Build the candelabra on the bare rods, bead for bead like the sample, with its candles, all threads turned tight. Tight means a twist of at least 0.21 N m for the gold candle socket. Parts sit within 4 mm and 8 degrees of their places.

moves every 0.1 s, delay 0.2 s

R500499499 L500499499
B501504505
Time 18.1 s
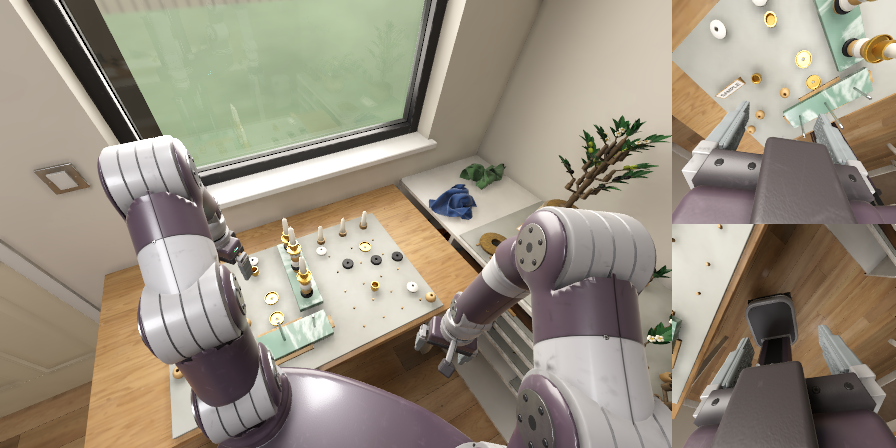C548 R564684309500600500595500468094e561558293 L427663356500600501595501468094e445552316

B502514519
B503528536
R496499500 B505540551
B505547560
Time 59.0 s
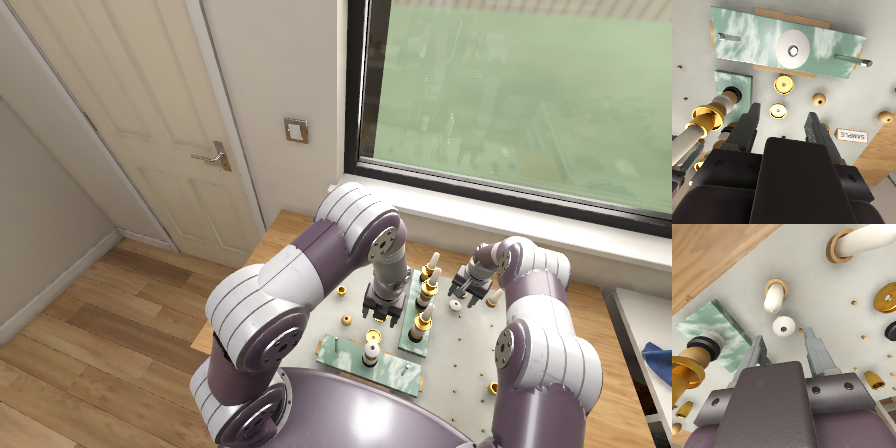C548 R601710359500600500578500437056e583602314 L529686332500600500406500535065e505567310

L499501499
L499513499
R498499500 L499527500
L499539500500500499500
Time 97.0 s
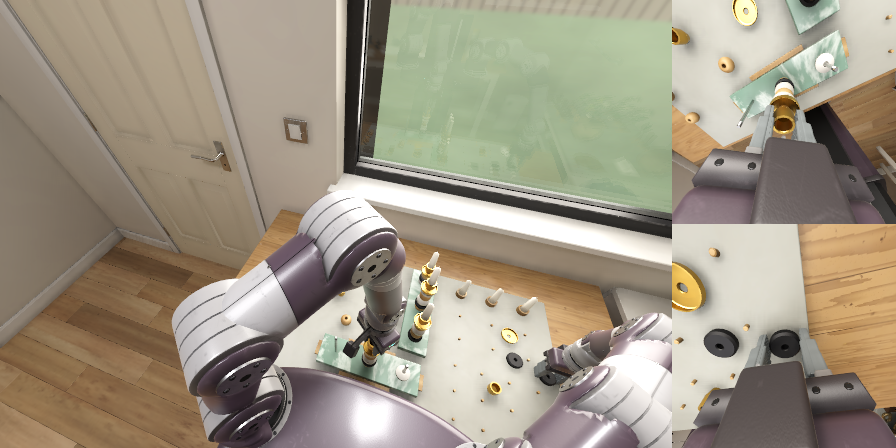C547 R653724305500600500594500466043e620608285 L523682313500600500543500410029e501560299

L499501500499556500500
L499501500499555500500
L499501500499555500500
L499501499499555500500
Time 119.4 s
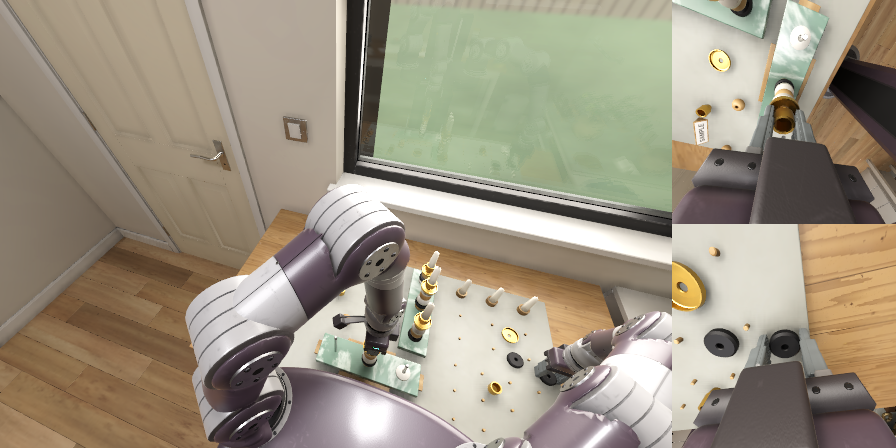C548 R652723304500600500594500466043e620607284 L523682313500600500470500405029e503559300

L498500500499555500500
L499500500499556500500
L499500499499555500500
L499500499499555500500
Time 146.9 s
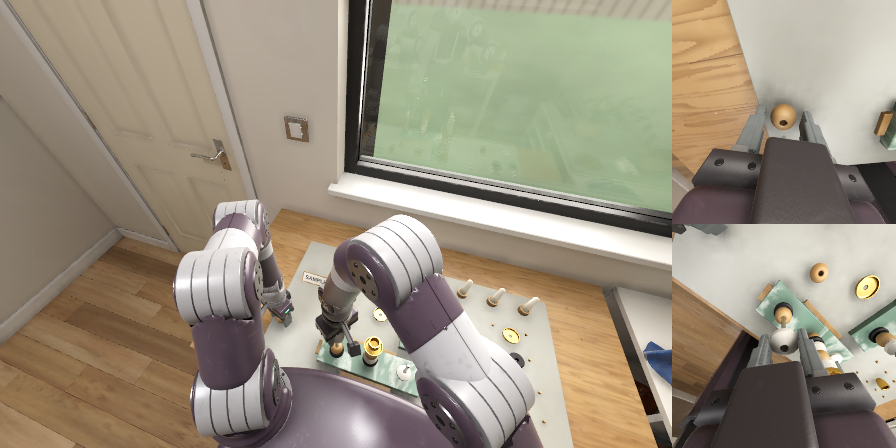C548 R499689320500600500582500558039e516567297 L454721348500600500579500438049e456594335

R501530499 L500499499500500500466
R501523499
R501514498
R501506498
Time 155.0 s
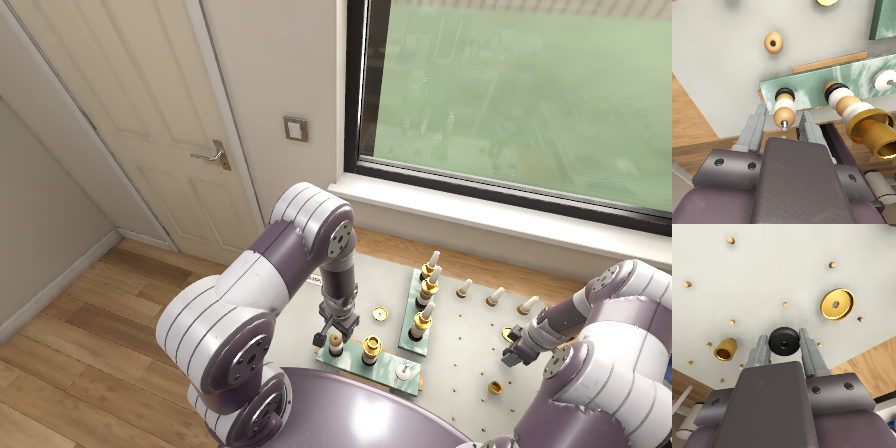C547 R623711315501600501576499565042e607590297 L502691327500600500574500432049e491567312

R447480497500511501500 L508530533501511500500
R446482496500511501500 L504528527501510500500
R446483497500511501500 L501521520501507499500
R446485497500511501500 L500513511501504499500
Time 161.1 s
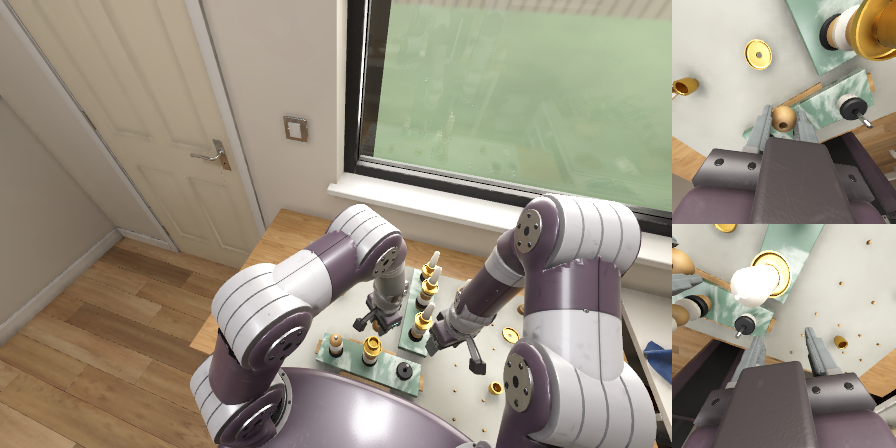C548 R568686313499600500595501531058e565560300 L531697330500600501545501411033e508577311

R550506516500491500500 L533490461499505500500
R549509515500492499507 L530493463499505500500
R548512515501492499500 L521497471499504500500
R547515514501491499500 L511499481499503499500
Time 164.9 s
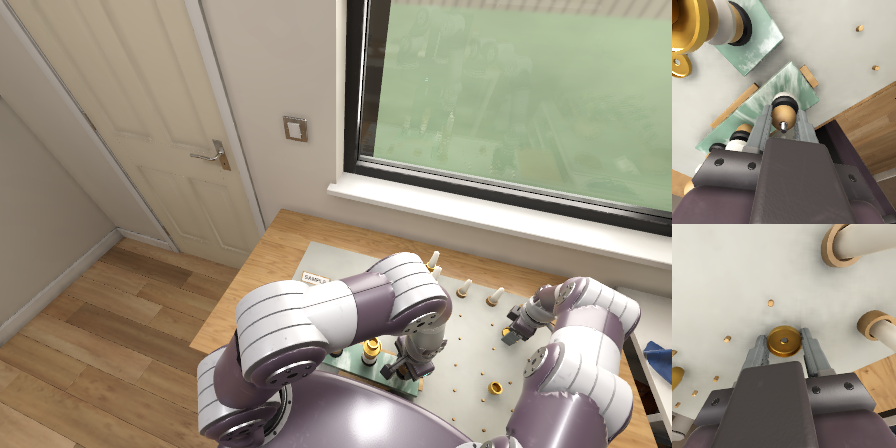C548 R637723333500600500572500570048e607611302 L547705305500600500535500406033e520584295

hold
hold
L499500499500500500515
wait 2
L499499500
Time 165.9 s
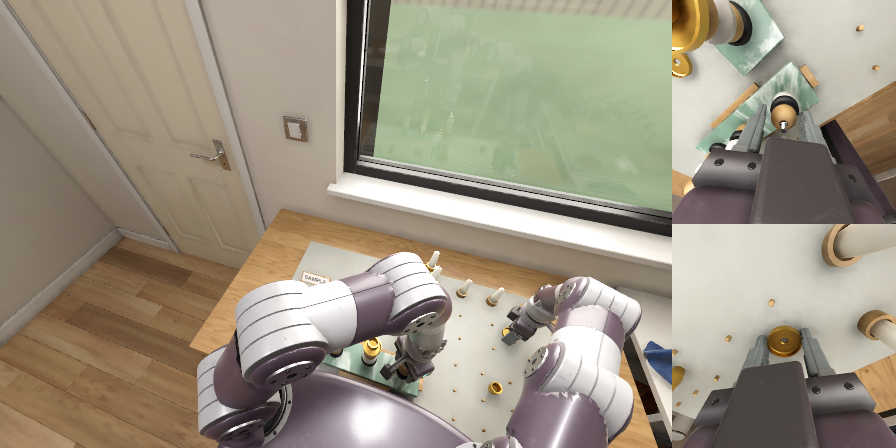C548 R637722333500600500572500570048e607610301 L547704304500600500535500406048e520583295

R458473484500510500500 L485483541500491500500
R454476484500510501500 L486497549500491500500
R453479484499509501500 L488509551500491500500
R452481484499509501500 L490516550501492501500
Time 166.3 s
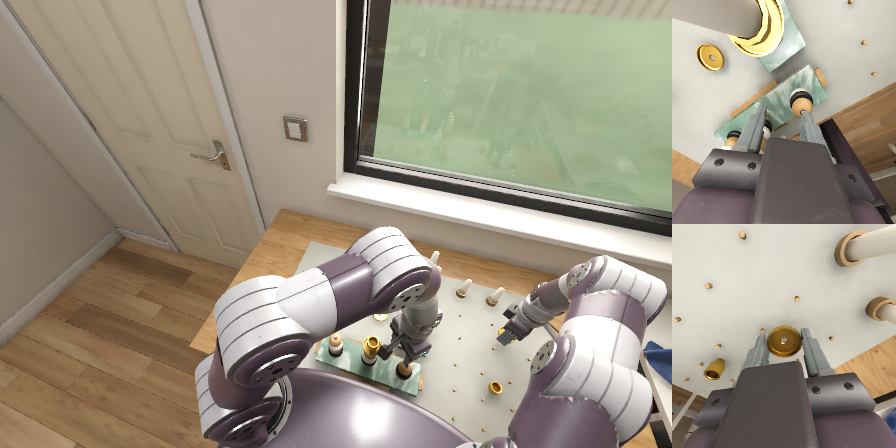C547 R626711329501600501579499561048e602593302 L543693315501600500543500410048e513575301

R450482484500509501500 L491521548501492500516
R450484485500509501500 L491525546501491500500
R450485486499509501500 L493524540501492500500
R449487488499509501500 L494521530501494500500
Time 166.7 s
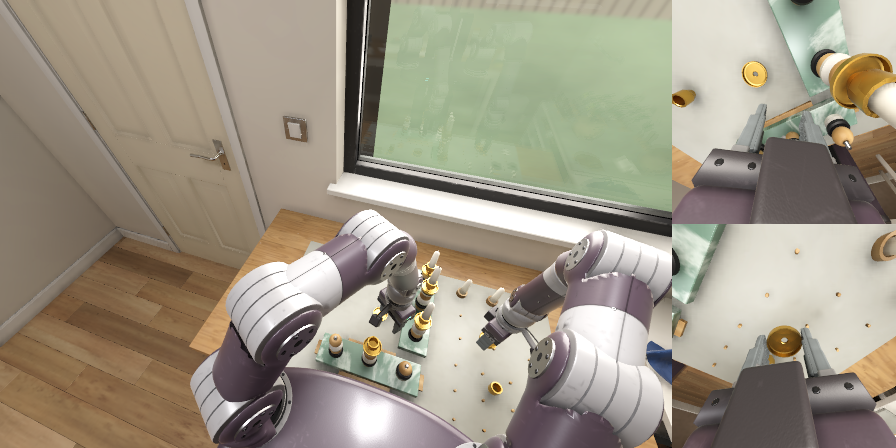C548 R605702322501600501587499550048e592579302 L539700337500600499554499416060e511583314

R448488488500510500500 L496515519502496500500
R448489489500510500500
R448491490500509501500
R448492490499509500500
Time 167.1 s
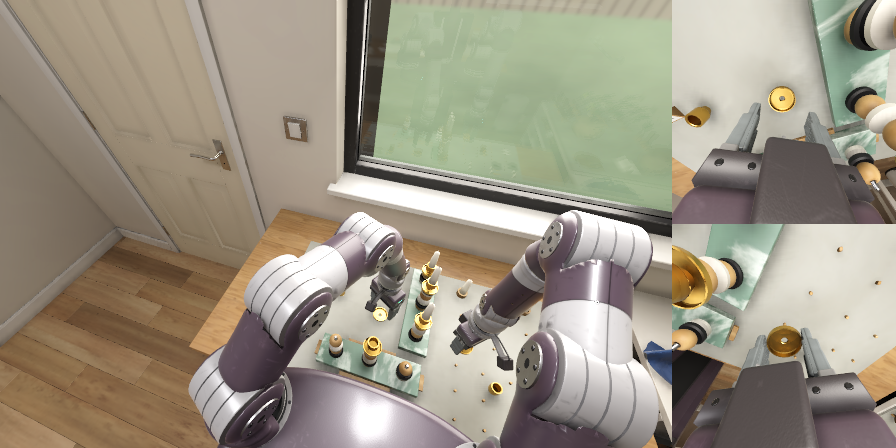C548 R583697316501600501593499537048e578571303 L537709351500600499562500421064e510593323

R448493493499510500500 L499500500
R449495497500510500500
R455496498500508501500
R467497500500506501500
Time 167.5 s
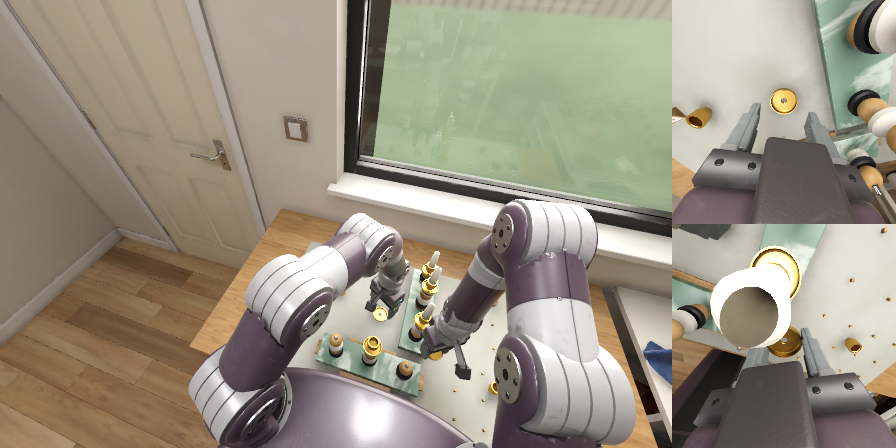C548 R561694312501600500597499523048e560567305 L537709351500600500562500421064e510594323

R479498501500505501500
R488499501 L500499499
R494499501
hold
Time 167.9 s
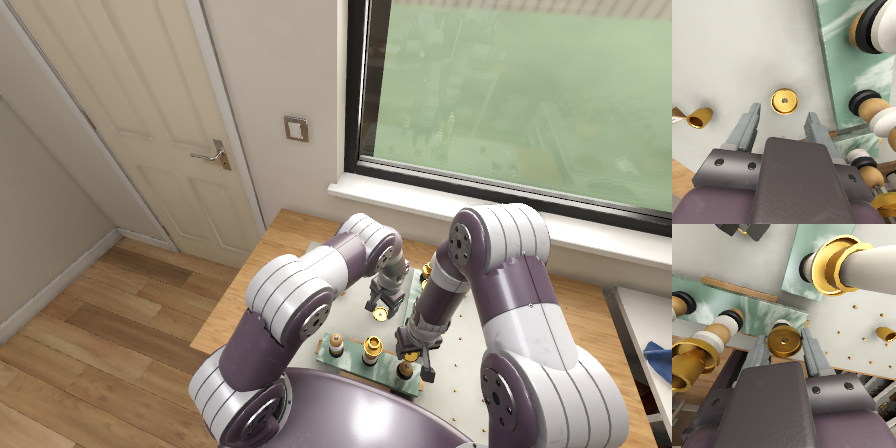C548 R547694311500600500599500513048e547567303 L537709351500600500562500421064e511594323

hold
hold
hold
hold
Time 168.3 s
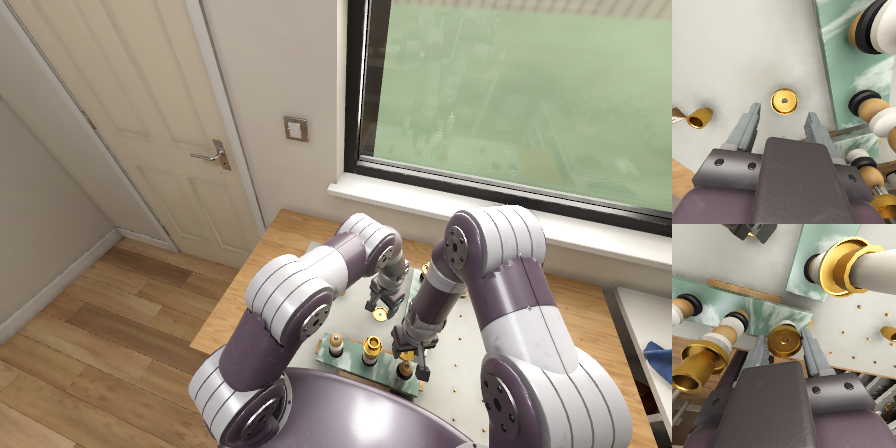C548 R545693312500600500599500512048e546567302 L537709351500600500562500421064e511594323

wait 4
R500500499 L500499499
hold
hold
R500499498 L500499499
hold
R500499497 L500501499
R501500489 L500510499
R502501481 L499519499
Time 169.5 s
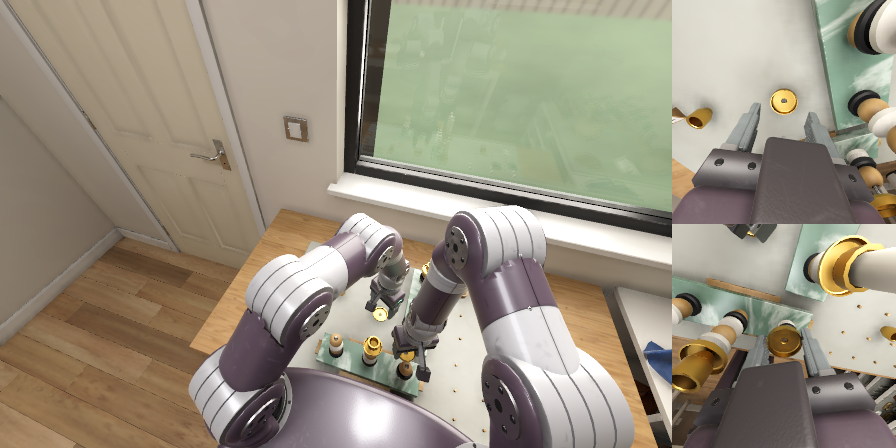C548 R545694311500600500599500512048e546567302 L537709351500600500562500421064e511594323

R501502482500501500500 L499522498
R501504488 L500522498
R500507495 L500518500
R500509499 L499512500500500499460
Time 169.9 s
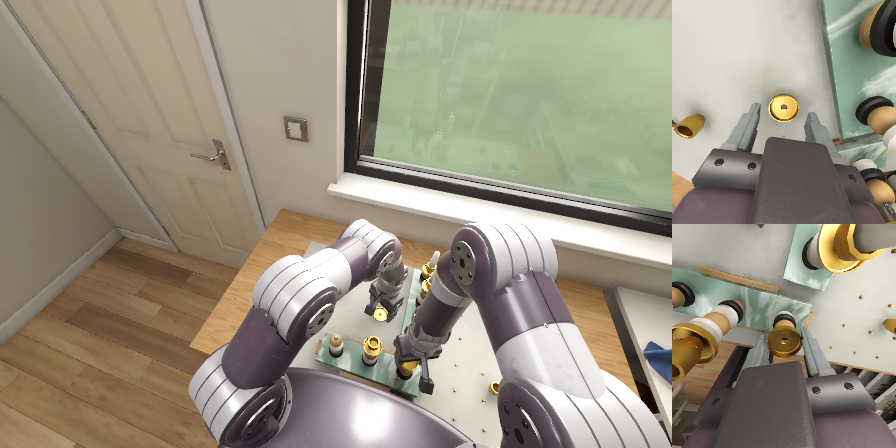C548 R546694306500600500599500512048e547567297 L537716351500600500562500421064e512600325

R499509499 L499505500500500499460
R499508499 L500500499500500500460
R499505499 L500499499500500500490
R500501499 L500499499500500500490
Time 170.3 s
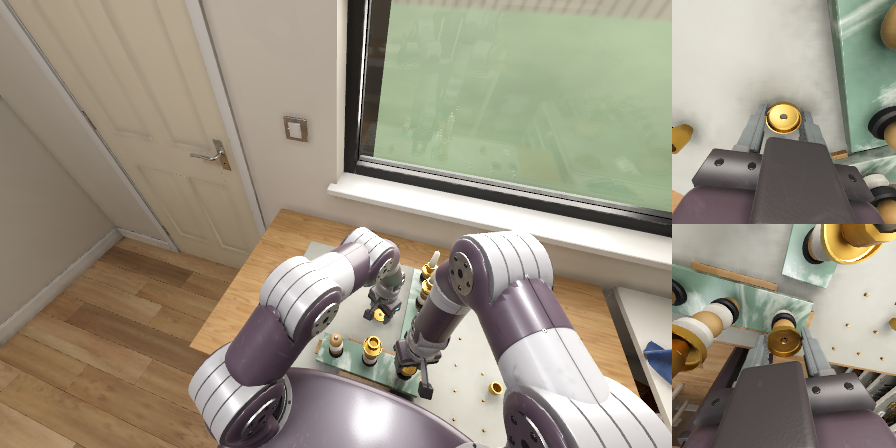C548 R546698304500600500599500511048e547571296 L537722351500600500562500421047e512605325

L500499500500500500490
hold
L499499499
L499499499
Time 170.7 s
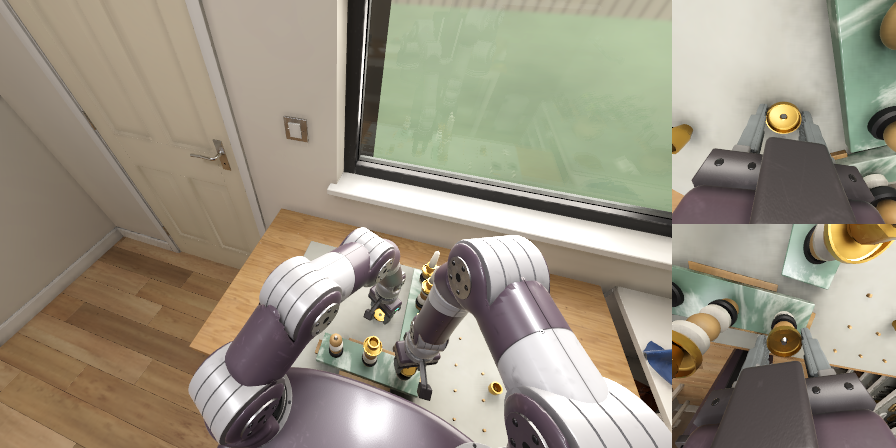C548 R546700305500600500599500511048e547573296 L537722351500600500562500421047e512605325

hold
hold
R499499499500500500516
hold
hold
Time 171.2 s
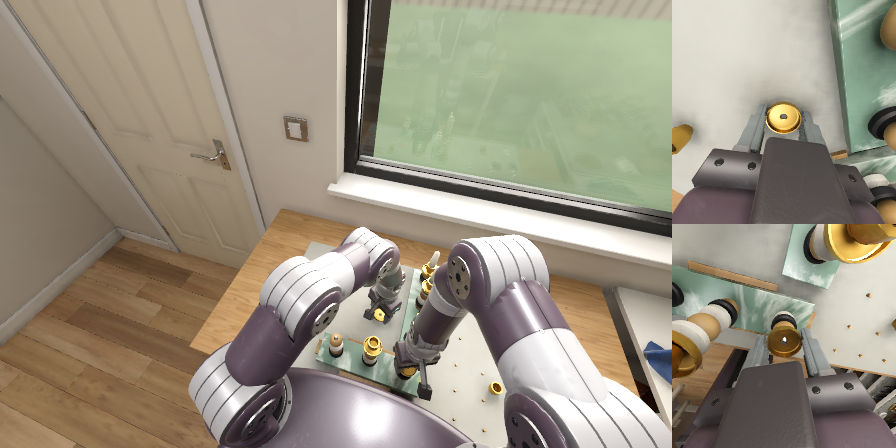C548 R546700304500600500599500511048e547573296 L537722351500600500562500421047e512605325

R500500499
R501494499500498500500 L499492499
R502484499500495500500 L498480498
R509478498500490500500 L492470493500499500500
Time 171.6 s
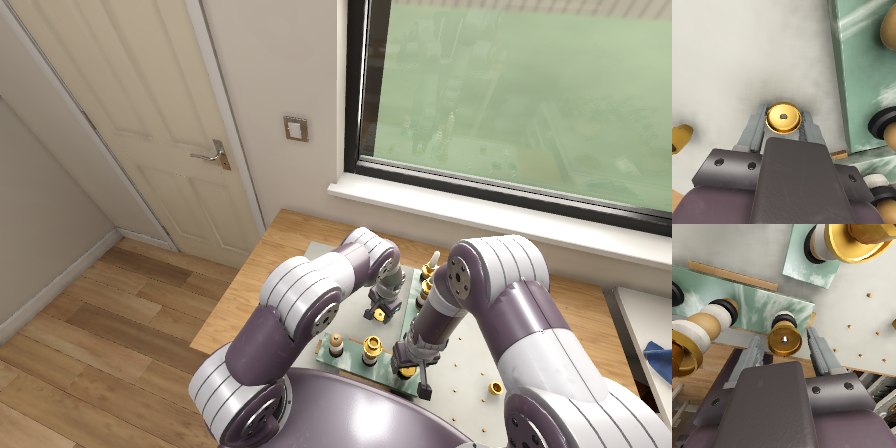C548 R546700304500600500599500511064e547573296 L537722351500600500562500421047e512605325

R519477495500485500500 L482464485500497500500
R528480493500482500500 L473463479500497500500
R535487492500481500500 L469466475500497501500
R539494492500481500500 L466469473499497501500
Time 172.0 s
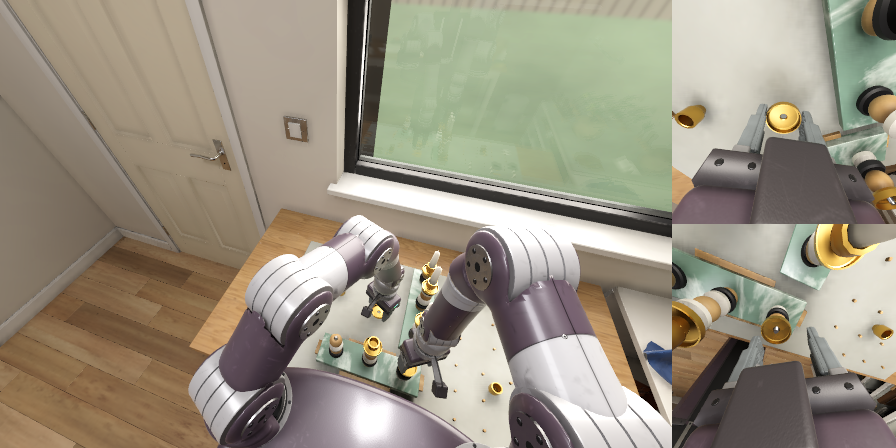C548 R551691304500600500597500526064e551565293 L533711348501600500563500423047e509593323

R541500493500481500500 L465471473499497501500
R542504495500481500500 L465472474499497501500
R542507495500481500500 L465472473
R542509495500481499482 L469476475499498501500
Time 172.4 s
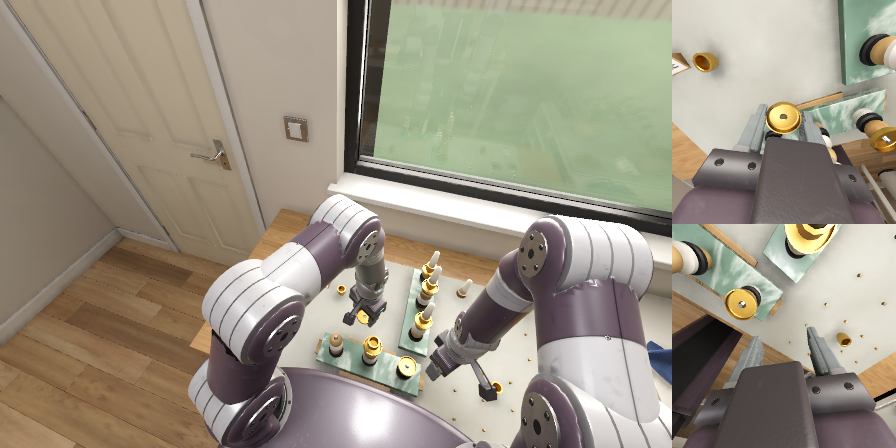C548 R567689301500600500585500552064e565562293 L519697338501600501567500425047e500576316

R541512495501481499500 L478484482499498501500
R541515495501481499500e533517493 L485490488
R541517496500481499500e532519494 L492494494500499501500
R540519497500481499500e529520493 L496497497
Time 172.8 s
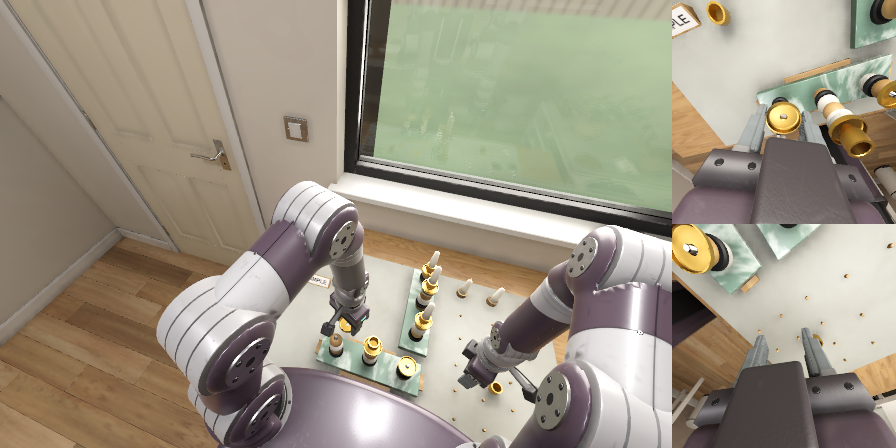C547 R585694298499600500567501574046e582567292 L507687328501600500569500427047e492564310

R538520496500481499500e528522494
R531517496500483499500
R522512498500487499500
R514507499500492499500
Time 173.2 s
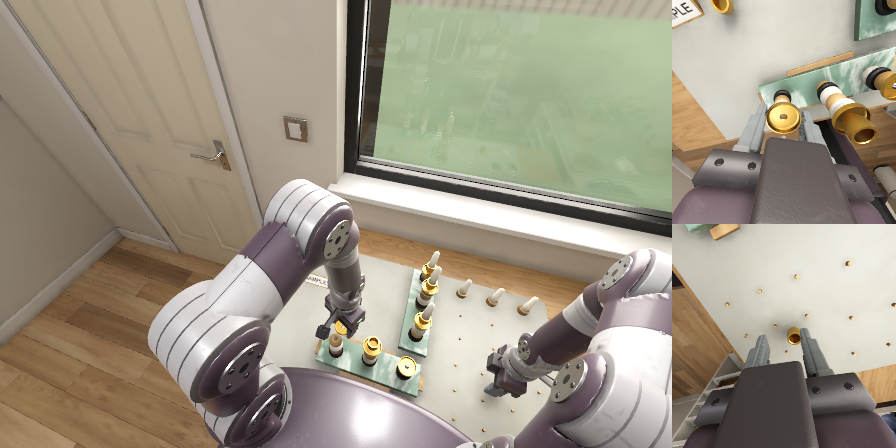C548 R602703295499600500543501590046e597576290 L505686326500600500569500428047e490563308

R506502500501496499500
hold
R500499500500500499500
hold
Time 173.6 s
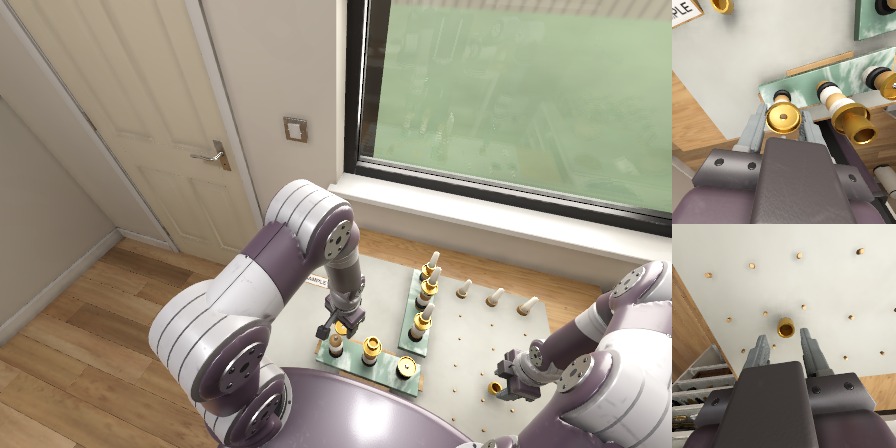C548 R608708295499600500530500595046e602581289 L504686326500600500570500428047e490563308

hold
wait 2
R498498500
L498500499
hold
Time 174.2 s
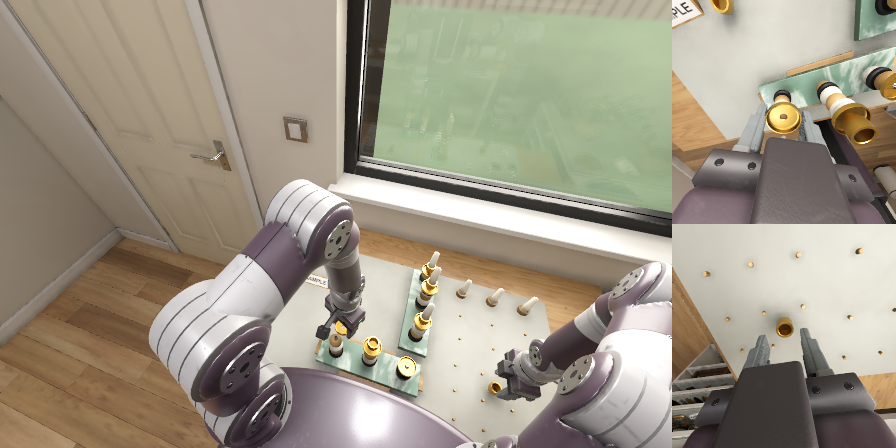C548 R609708295500600500530500595046e602581289 L505686326500600500569500428047e490563308

hold
hold
R499501499500495500500 L491499492
R499502499500490500500 L484500485
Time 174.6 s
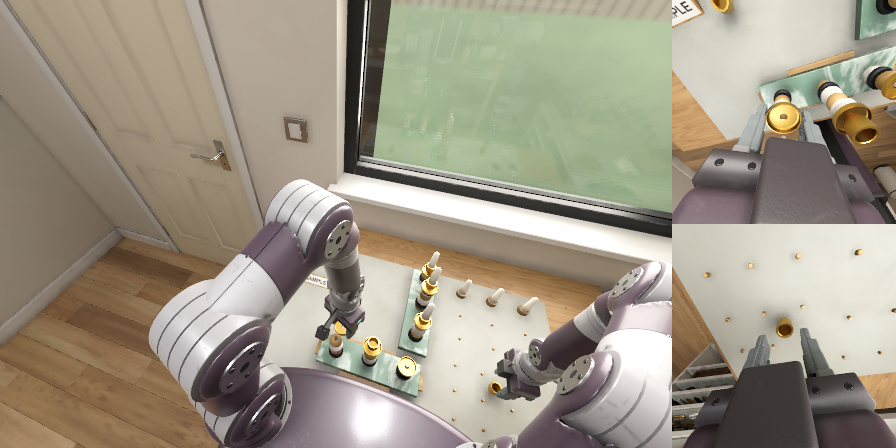C548 R609707295500600500530500595046e602580289 L504687326500600500569500428047e490563308

R499503499500486500500 L486502486
R500505500500484500500 L491504491
R501507500500483500500 L496507496
R501510500501483500500 L498509499
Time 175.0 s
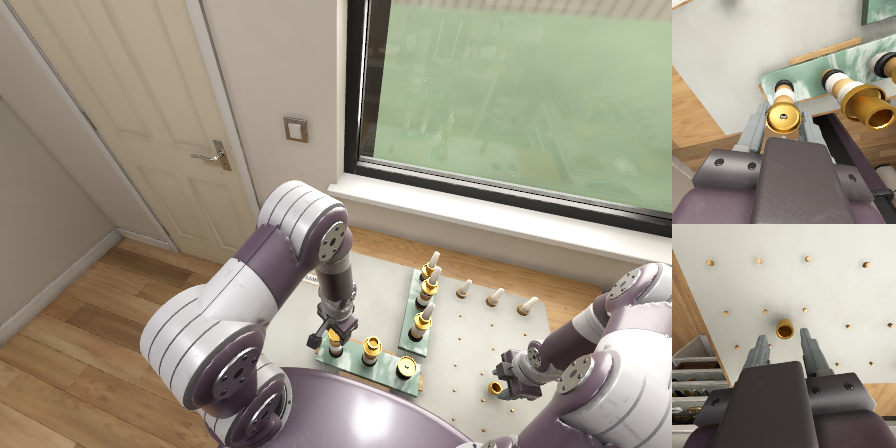C547 R609709295500600500514500599046e602582289 L500687322500600500569500428047e489563307

R500516500501487500500 L499509499
R500520499500492499500 L499509499
R499518499500496499500
R499514500 L498501499
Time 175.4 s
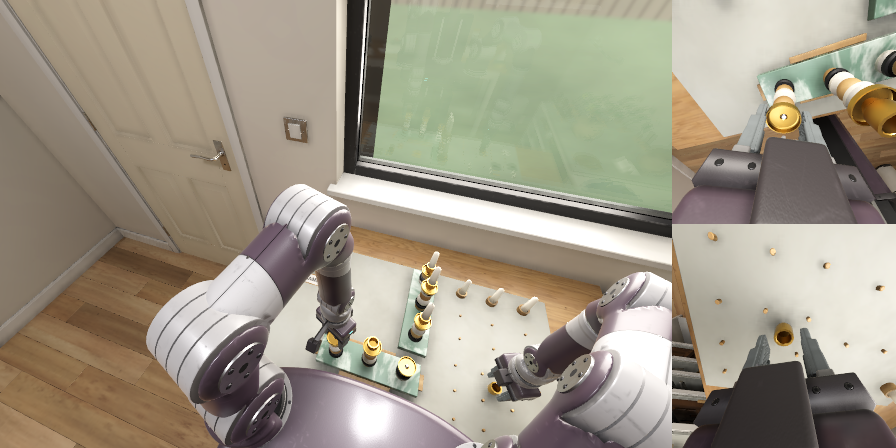C548 R609715295500600500492500600046e603587289 L499691321500600500569500428047e490566309

R499507500
hold
hold
R499499500500500500460
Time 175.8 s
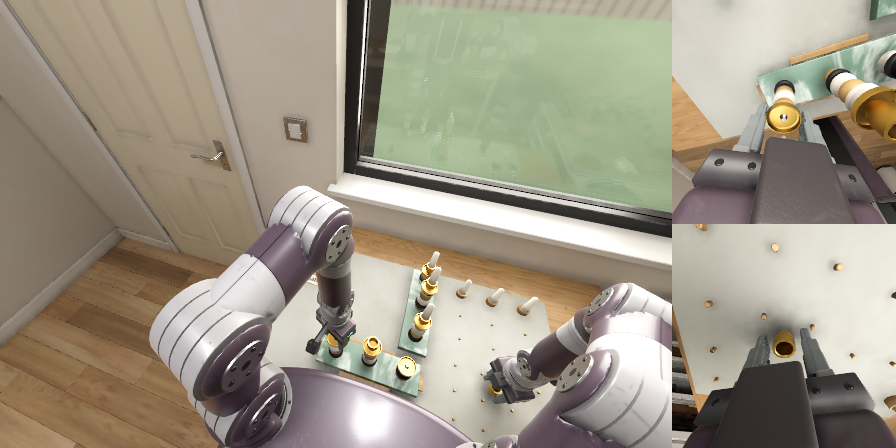C548 R609721295500600500489500599046e602594289 L499692321500600500569500428047e490567310

R499499500500500500460
R499499499500500500460
hold
hold
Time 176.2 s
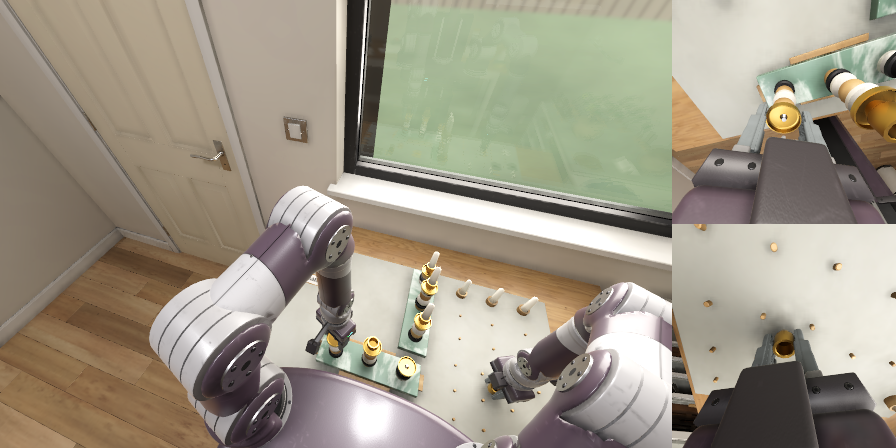C548 R609721295500600500489500599029e602594289 L499692321500600500569500428047e490567310

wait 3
L499500500500500500516
hold
hold
L499499499
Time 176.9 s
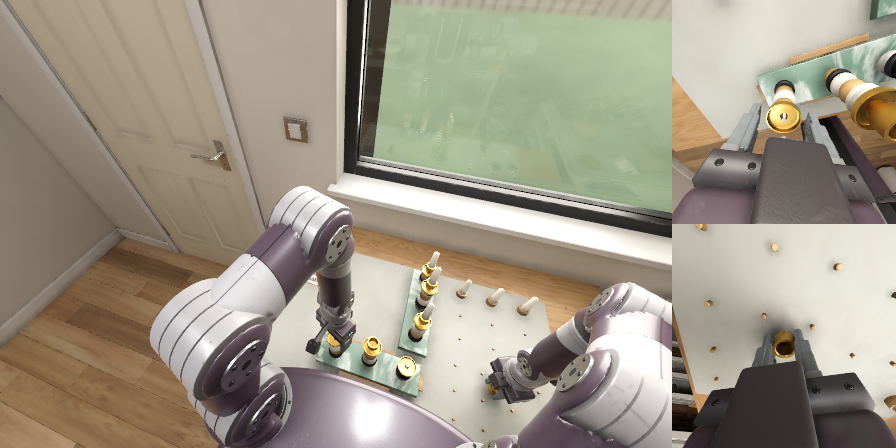C548 R609721295500600500489500599029e602594289 L499693321500600500569500428063e490567310

R498493500500499500500 L499494500500498500500
R496481499500497500500 L499485503500495500500
R487472499500493500500 L498480511500491499500
R473468500500488500500 L497480522500486499500
R462468501500485500500 L497486531500483500500
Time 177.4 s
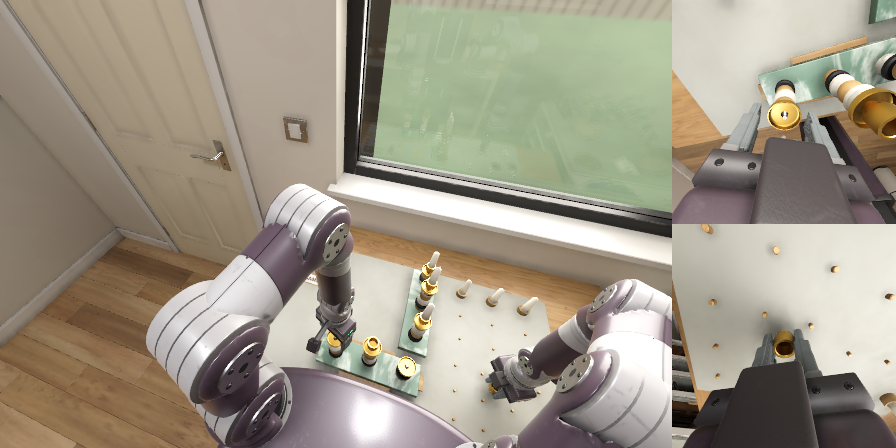C548 R608717295500600500487500599029e601590289 L499690322500600500572500431063e489565308

R456470501500485500500 L498494538500482501500
R454474501500485501500 L500502540500482501500
R453477502500485501500 L502508540500482500500
R453480502500485501500 L504514539501482500500
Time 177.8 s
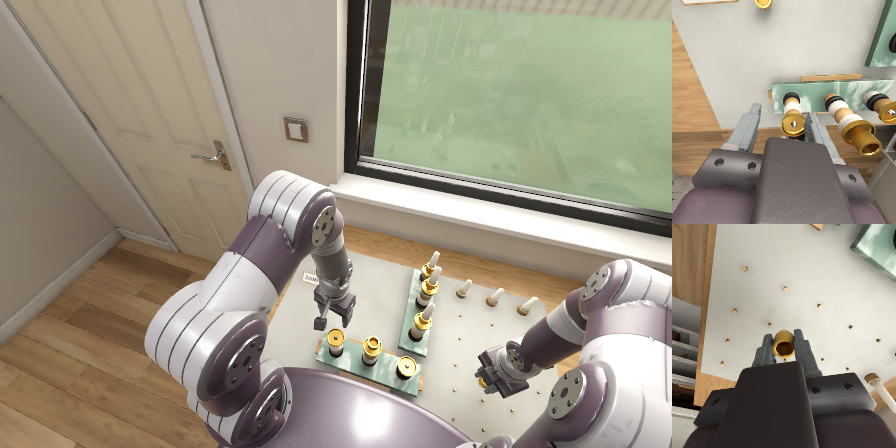C548 R595703296502600500468500595029e588577288 L499683335500600500587500450063e485562312

R451482501500485502500 L504519537501482500500
R450485502500484502500 L504522534501482500483
R450488503500484501500 L506525533501482500500
R450492503499485501500 L506527531501482500500
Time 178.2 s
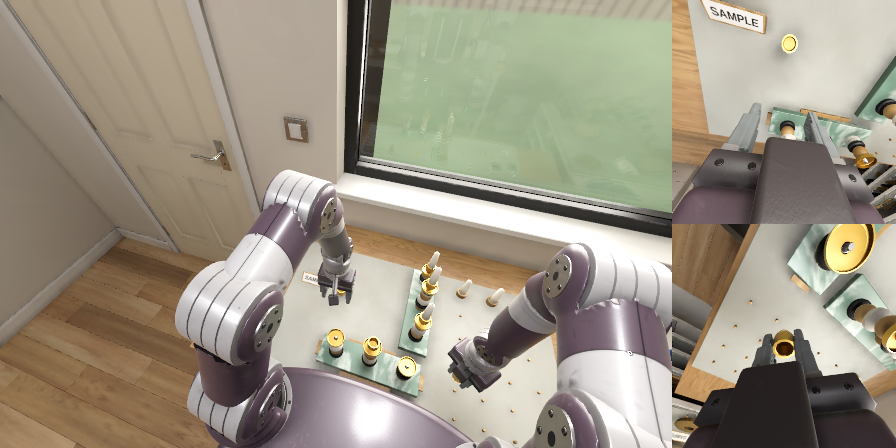C548 R574694297501600500447500585029e570567288 L500689352500600499597500476063e486571323

R449496504500484501500 L507529530501482500500
R456500503500486501500 L506526525502484500500
R470502502500490502500 L505519516502488500500
R483502500500494502500 L504510508501493500500
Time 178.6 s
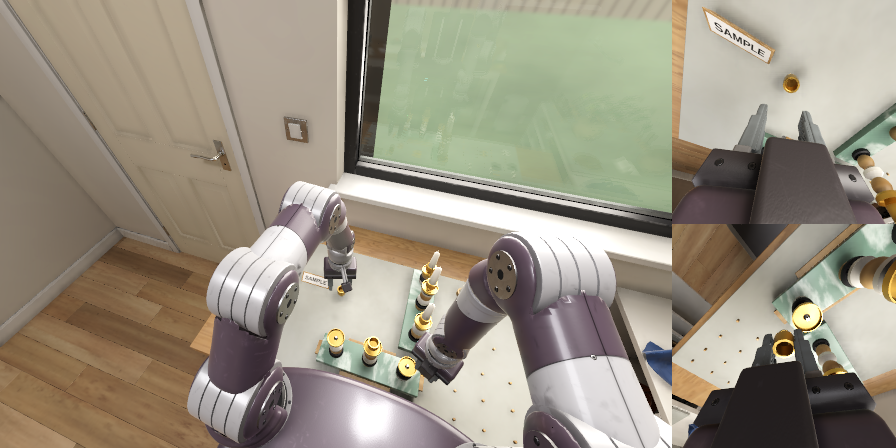C548 R552690300502600500428501570029e551564289 L503701366500600499600500504046e489585334

R491502499500496501500 L502504502501497500500
hold
R498500499
hold
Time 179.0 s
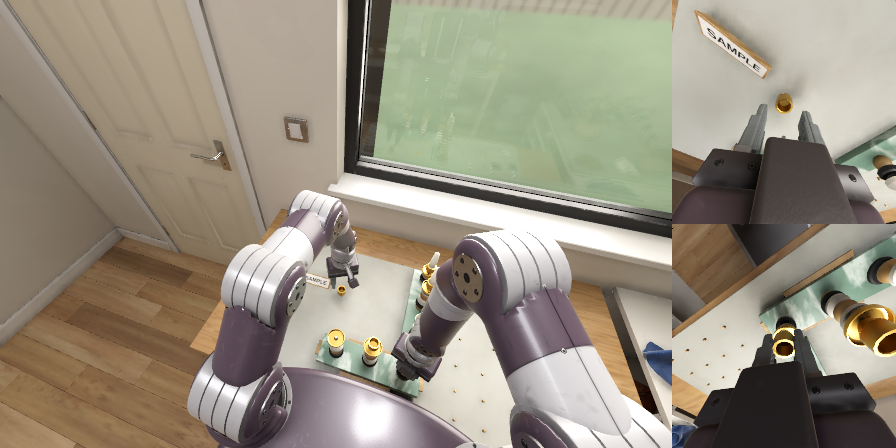C548 R543691300500600500421500562029e545564291 L504707371500600499599500516046e490591336

hold
hold
R501499499
hold
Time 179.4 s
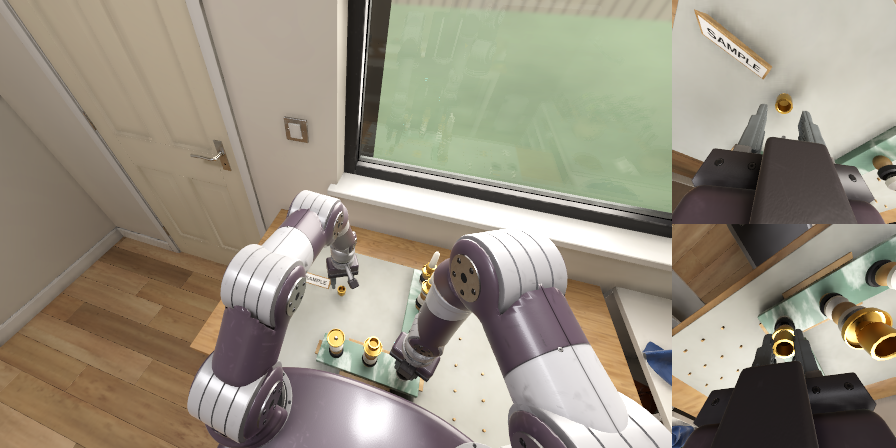C548 R543691300500600500421500561029e544565291 L504707371500600500599500516046e490591336

hold
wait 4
R501500498 L501499499
hold
hold
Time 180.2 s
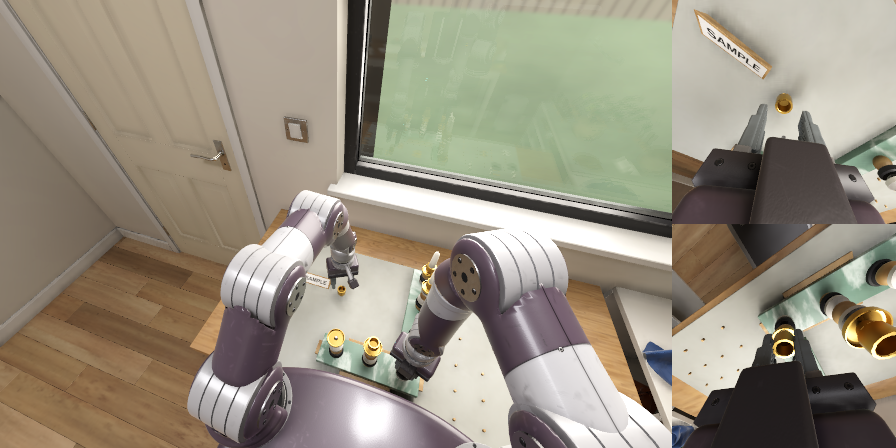C548 R543691300500600500421500561029e544565291 L504707371500600500599500516046e490591336

hold
R505500505 L500501499500495500500
R509500511 L500503499500490500500
R508502510 L501507499500486500500
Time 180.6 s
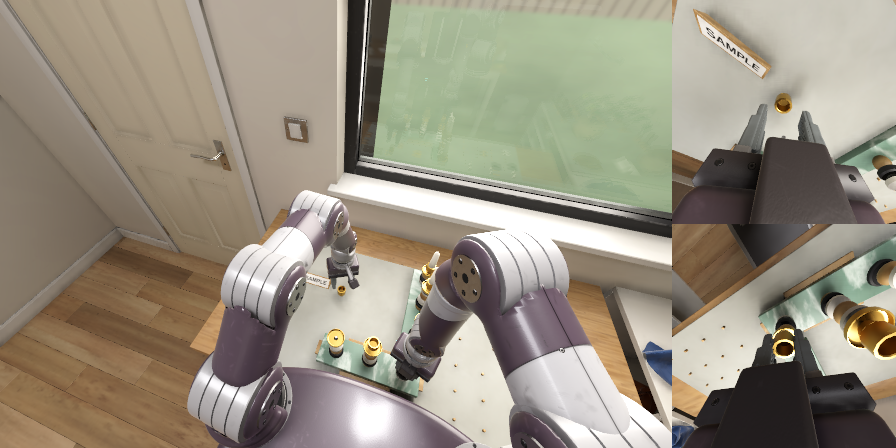C548 R543692301500600500421500561029e545565291 L504707371500600500599500517046e490591336

R505504506 L501511499500484500500
R502506502 L500517498500487500500
R500508499 L499522498500492500500
R500507498 L499520499501496500500
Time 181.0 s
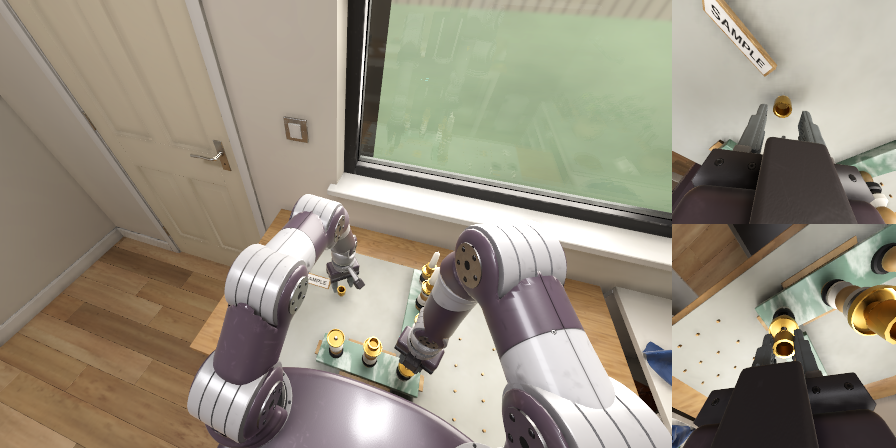C548 R546693304500600500421500561029e547566295 L505711371500600500593500537046e490594337

R500505499 L500515499
L501507499
L500502499
hold
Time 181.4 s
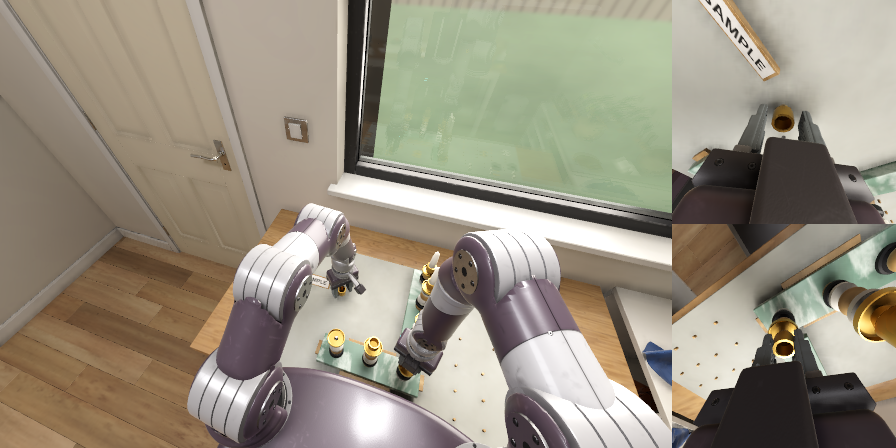C548 R547696305500600500421500561029e548569295 L505720371500600500591500542046e491602339

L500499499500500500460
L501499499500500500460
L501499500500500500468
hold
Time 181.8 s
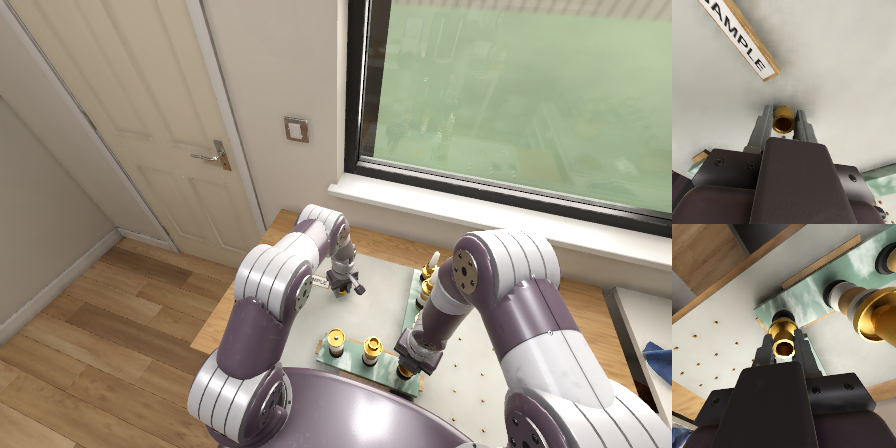C548 R547696305500600500421500561029e548569295 L505720371500600500591500542029e491602339

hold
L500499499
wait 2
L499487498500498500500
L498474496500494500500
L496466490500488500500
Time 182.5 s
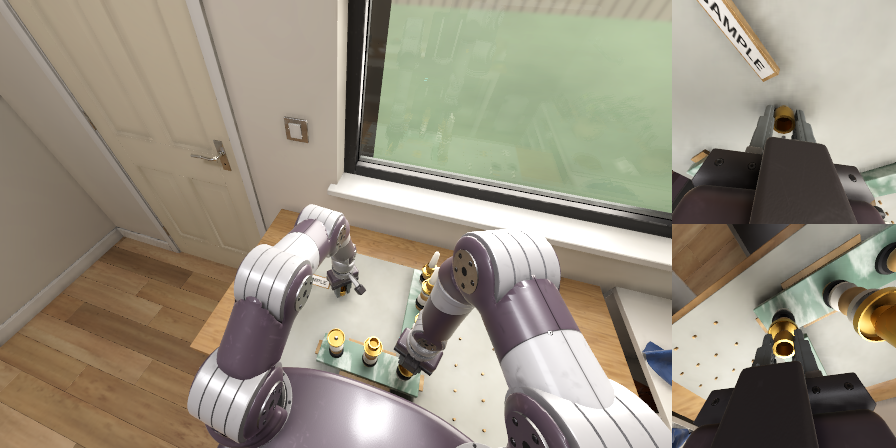C548 R546696305500600500421500561029e548569295 L505720371500600500591500542028e491602339

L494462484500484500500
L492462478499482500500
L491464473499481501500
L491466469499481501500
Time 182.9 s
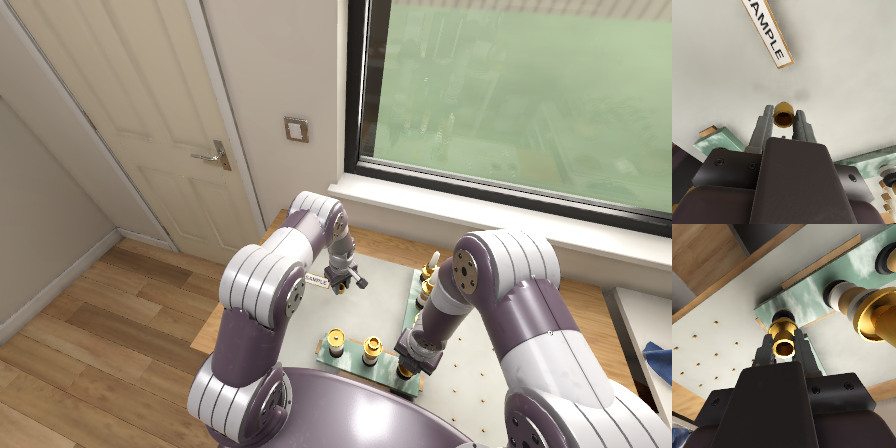C548 R547696305500600500421500561029e548569295 L503706367501600501583499556030e489589335

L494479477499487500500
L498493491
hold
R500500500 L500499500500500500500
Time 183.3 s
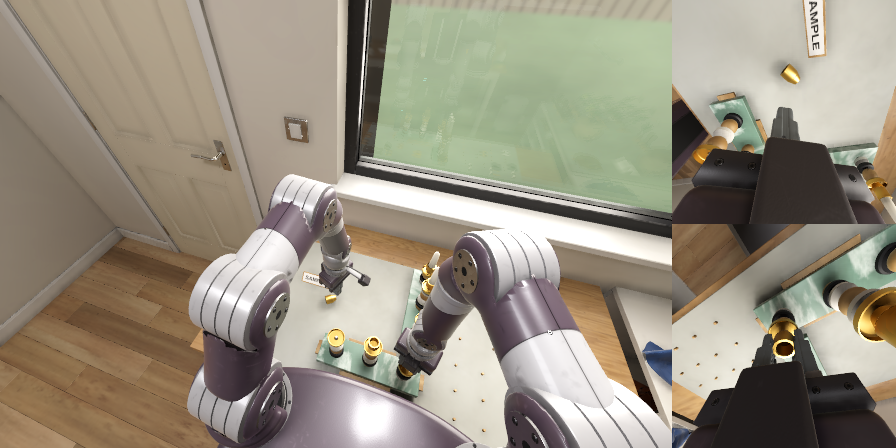C547 R547696305500600500421500561029e548569296 L500693357501600501566499575000e487574327

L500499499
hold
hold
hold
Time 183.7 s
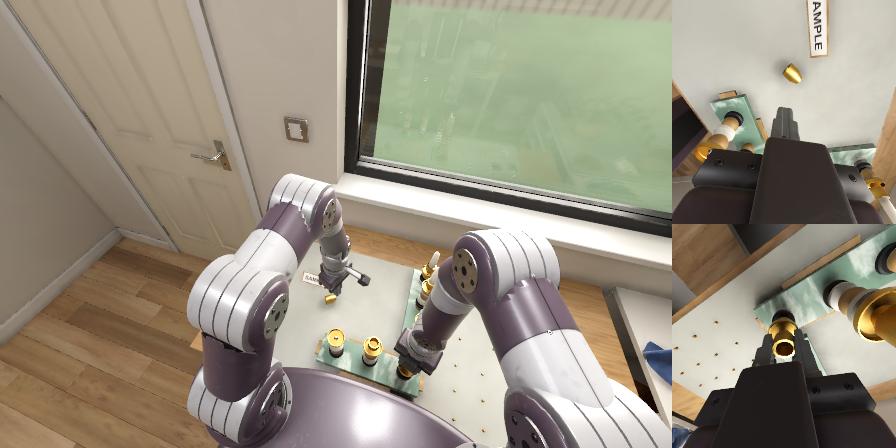C548 R546696305500600500421500561029e547569296 L499693357501600501565499576000e486574327

L500500499499499499540
L499503499495492495540
L498507500491483490537
L497512503490476484500
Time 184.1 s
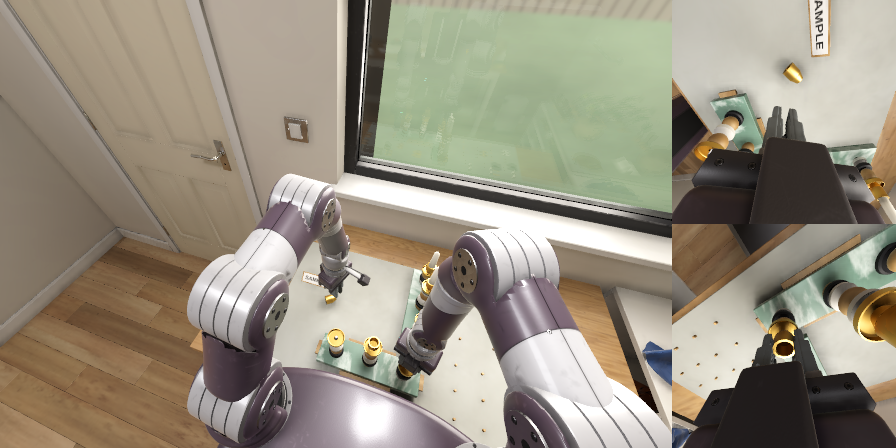C548 R546696305500600500421500561029e547569296 L499694357502600499564499577024e486574327

L497515506490471478500
L497515508492469475500
L497515509495468474500
L496514511498468473500
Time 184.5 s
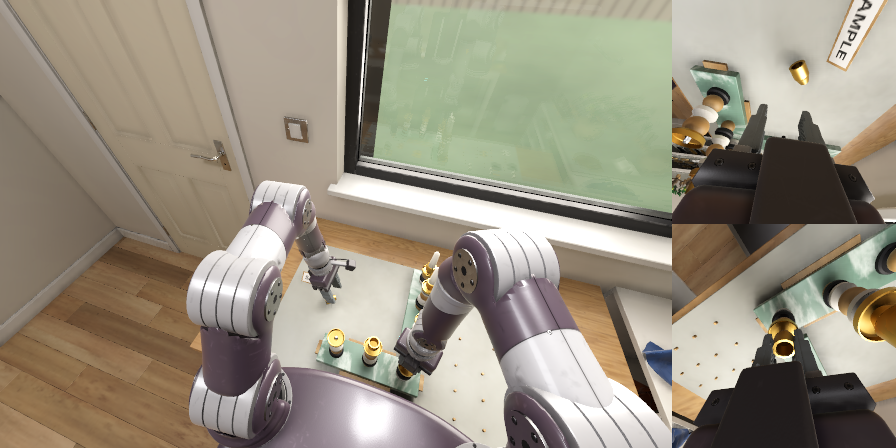C548 R546696305500600500421500561029e547569296 L498699358531594490530500595046e476582333

L495513512501469474500
L496509510503474479500
L497506506503480484500
L498502503503489491500
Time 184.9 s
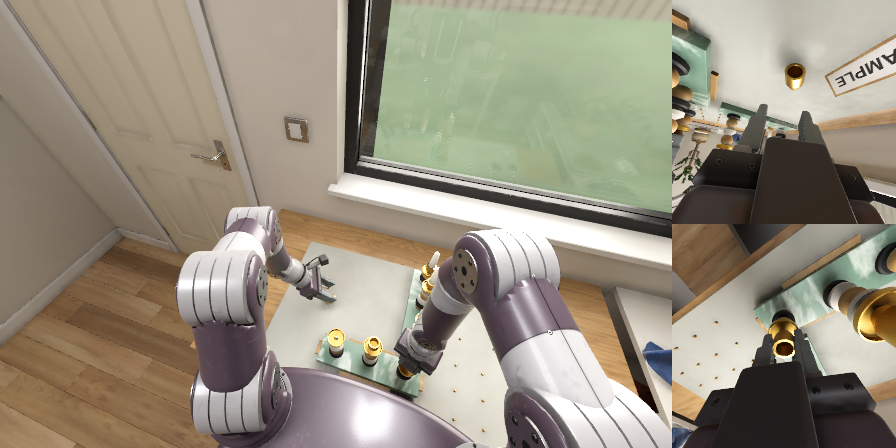C548 R547696305500600500421500561029e548569295 L496705363565575510485500599046e461596333

hold
hold
hold
hold
